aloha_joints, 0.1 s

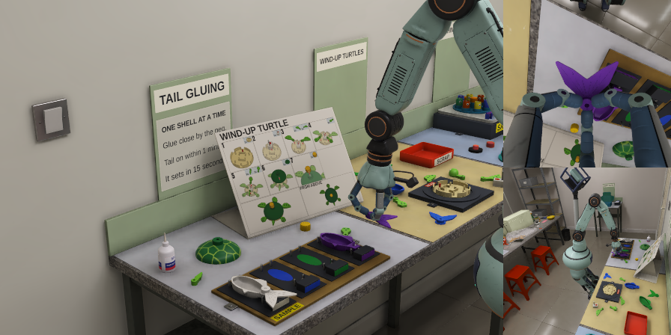R joints 5 18 134 5 15 -74, 351 -31 90, 10 0 -100, 43 90 4, 15, tips 0 -16 132, 14 8 132, -13 7 132. Torso joints 285. Base. Camera -163 1538 823, 45 -82 -34, -88 -47 -3
[0.091, 0.318, 2.344, 0.085, 0.257, -1.292, 0.11, 0.000, -0.016, 0.132, 0.014, 0.008, 0.132, -0.013, 0.007, 0.132, 0.285, 0.000, 0.000, 0.000]

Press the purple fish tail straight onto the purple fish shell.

[0.022, 0.359, 2.289, 0.057, 0.306, -1.048, 0.00, 0.000, -0.009, 0.128, 0.004, 0.002, 0.125, -0.004, 0.002, 0.126, 0.285, 0.000, 0.000, 0.000]
